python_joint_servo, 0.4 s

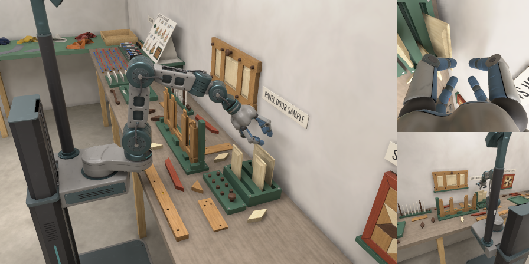R joints 26 -12 -1 114 8 21 28, 677 -234 246, 65 -30 -70, 42 -63 65, 44, tips 0 -32 157, 31 0 157, 0 31 157, -31 0 157. Torso joints 594. Base. Camera 23 -1193 888, 32 81 -49, 93 -36 2
arm.servo_j([0.451, -0.208, -0.014, 1.989, 0.141, 0.375, 0.492])
arm.gripper.move(0.044)
arm.move_thumb(0.000, -0.032, 0.157)
arm.move_index(0.031, 0.000, 0.157)
arm.move_middle(0.000, 0.031, 0.157)
arm.move_ring(-0.031, 0.000, 0.157)
torso.move(0.594)
base.move(0.000, 0.000, 0.000)

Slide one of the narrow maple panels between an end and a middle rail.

arm.servo_j([0.510, -0.231, -0.011, 1.938, 0.036, 0.528, 0.249])
arm.gripper.move(0.046)
arm.move_index(0.033, 0.000, 0.158)
arm.move_middle(0.000, 0.033, 0.157)
arm.move_ring(-0.033, 0.000, 0.157)
base.move(0.000, 0.000, 0.001)
